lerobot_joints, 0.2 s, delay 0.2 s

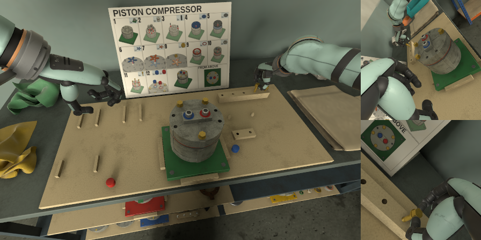R joints 91 68 -80 80 91 -54 47, 684 -294 64, 0 0 -100, 99 13 0, 5, tips 15 25 91, 15 48 93, 5 37 55. L joints 90 84 -48 127 130 -76 26, 426 144 223, 0 0 -100, -44 90 0, 15, tips 14 -20 91, 14 -58 91, 5 -37 62. Torso joints 155. Base. Head -1 37. Camera 207 -2 460, 63 -1 -78, -2 -100 0
{"right_j1.pos": 90.6, "right_j2.pos": 68.2, "right_j3.pos": -79.9, "right_j4.pos": 79.8, "right_j5.pos": 91.5, "right_j6.pos": -54.5, "right_j7.pos": 46.8, "right_grip.pos": 7, "right_thumb_x.pos": 14.7, "right_thumb_y.pos": 24.6, "right_thumb_z.pos": 91.1, "right_index_x.pos": 15.1, "right_index_y.pos": 48.1, "right_index_z.pos": 92.9, "right_middle_x.pos": 5.4, "right_middle_y.pos": 36.8, "right_middle_z.pos": 54.9, "left_j1.pos": 90.0, "left_j2.pos": 84.2, "left_j3.pos": -47.5, "left_j4.pos": 127.4, "left_j5.pos": 130.0, "left_j6.pos": -76.0, "left_j7.pos": 26.5, "left_grip.pos": 18, "left_thumb_x.pos": 14.2, "left_thumb_y.pos": -20.1, "left_thumb_z.pos": 90.7, "left_index_x.pos": 14.1, "left_index_y.pos": -58.0, "left_index_z.pos": 91.5, "left_middle_x.pos": 5.2, "left_middle_y.pos": -36.6, "left_middle_z.pos": 62.0, "t1.pos": 155.3, "forward.pos": 0.0, "left.pos": 0.0, "turn_left.pos": 0.0, "pan.pos": -1.0, "tilt.pos": 37.0}

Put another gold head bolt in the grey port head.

{"right_j1.pos": 94.5, "right_j2.pos": 71.2, "right_j3.pos": -78.3, "right_j4.pos": 83.6, "right_j5.pos": 96.2, "right_j6.pos": -60.2, "right_j7.pos": 47.1, "right_grip.pos": 0, "right_thumb_x.pos": 14.7, "right_thumb_y.pos": 30.5, "right_thumb_z.pos": 87.9, "right_index_x.pos": 16.7, "right_index_y.pos": 39.9, "right_index_z.pos": 88.6, "right_middle_x.pos": 5.4, "right_middle_y.pos": 37.8, "right_middle_z.pos": 52.9, "left_j1.pos": 90.0, "left_j2.pos": 84.2, "left_j3.pos": -47.5, "left_j4.pos": 127.5, "left_j5.pos": 130.0, "left_j6.pos": -76.0, "left_j7.pos": 26.5, "left_grip.pos": 18, "left_thumb_x.pos": 14.3, "left_thumb_y.pos": -20.1, "left_thumb_z.pos": 90.7, "left_index_x.pos": 14.0, "left_index_y.pos": -57.6, "left_index_z.pos": 91.4, "left_middle_x.pos": 5.2, "left_middle_y.pos": -36.6, "left_middle_z.pos": 61.7, "t1.pos": 155.3, "forward.pos": 0.0, "left.pos": -0.1, "turn_left.pos": 0.0, "pan.pos": -1.0, "tilt.pos": 37.0}
